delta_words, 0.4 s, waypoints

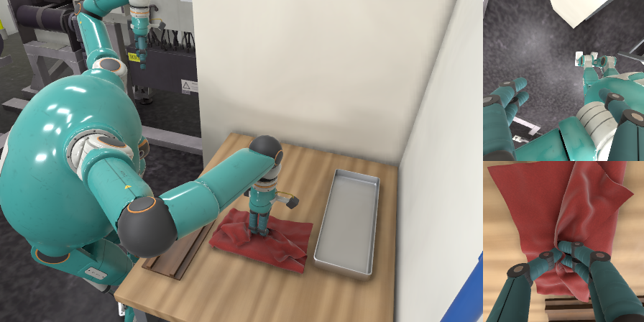R 56 674 616, 1 100 0, -35 1 -94, 0, tips 0 -11 145, 12 1 145, -12 2 146. L -345 482 1232, -9 99 -4, 25 -1 -97, 106, tips 0 62 145, 12 -61 146, -12 -61 146. Base. Camera 1583, 1 60 80, 100 -1 0

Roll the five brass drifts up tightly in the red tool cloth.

R left 7 down 7 near 16 tipleft 1t500524487i500485491m500483491 L right 1 near 1 tipaway 0 open 1t500501500i500501500m500500500 B500500500
